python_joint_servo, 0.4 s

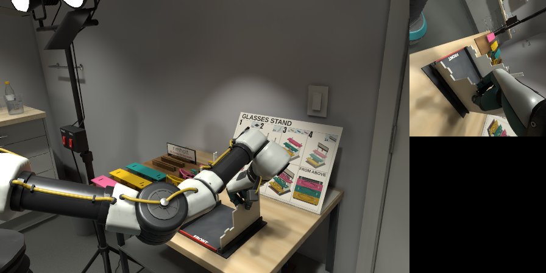R joints 34 63 60 92 -89 -102, 457 -609 99, 36 -13 -93, 31 95 -1, 0, tips 15 39 124, 20 55 125, 4 53 125, -13 50 122, -28 51 110. Torso joints 314. Base. Camera -337 -693 582, 92 22 -31, 22 -97 -5
arm.servo_j([0.595, 1.104, 1.048, 1.598, -1.561, -1.784])
arm.gripper.move(0.000)
arm.move_thumb(0.015, 0.039, 0.124)
arm.move_index(0.020, 0.055, 0.125)
arm.move_middle(0.004, 0.053, 0.125)
arm.move_ring(-0.013, 0.050, 0.122)
arm.move_little(-0.028, 0.051, 0.110)
torso.move(0.314)
base.move(0.000, 0.000, 0.000)

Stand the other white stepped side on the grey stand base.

arm.servo_j([0.571, 1.116, 1.066, 1.619, -1.548, -1.777])
arm.move_thumb(0.013, 0.051, 0.120)
arm.move_index(0.020, 0.048, 0.122)
arm.move_middle(0.004, 0.050, 0.124)
arm.move_ring(-0.012, 0.048, 0.120)
arm.move_little(-0.028, 0.052, 0.110)
